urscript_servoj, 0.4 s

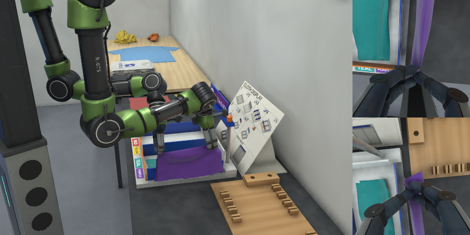R joints 7 -8 106 33 -74 105, 486 -225 177, 19 -12 -98, -48 -88 2, 0, tips 0 -4 145, 12 7 147, -12 10 145. L joints -47 3 96 37 -85 111, 321 -131 178, 1 2 -100, -47 -88 -2, 0, tips 0 14 143, 12 1 145, -12 2 145. Torso joints 838. Base. Camera -298 -1047 795, 55 73 -41, 79 -61 -2
servoj([0.1153, -0.1347, 1.8558, 0.5733, -1.2924, 1.8294]) # right
rq_move(255) # right
set_thumb([0.000, -0.004, 0.145]) # right
set_index([0.012, 0.007, 0.147]) # right
set_middle([-0.012, 0.010, 0.145]) # right
servoj([-0.8225, 0.0442, 1.6832, 0.6401, -1.4892, 1.9291]) # left
rq_move(255) # left
set_thumb([0.000, 0.014, 0.143]) # left
set_index([0.012, 0.001, 0.145]) # left
set_middle([-0.012, 0.002, 0.145]) # left
set_torso([0.838])
set_base([0.000, 0.000, 0.0000])

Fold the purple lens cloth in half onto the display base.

servoj([0.0198, -0.0977, 1.7628, 0.5447, -1.1921, 1.8806]) # right
set_thumb([0.000, 0.008, 0.138]) # right
set_index([0.012, -0.006, 0.141]) # right
set_middle([-0.012, 0.007, 0.143]) # right
servoj([-0.7344, 0.0142, 1.6611, 0.6585, -1.4990, 1.8266]) # left
set_thumb([0.000, 0.006, 0.140]) # left
set_index([0.012, 0.007, 0.142]) # left
set_middle([-0.012, 0.008, 0.142]) # left
set_base([0.000, 0.000, 0.0001])
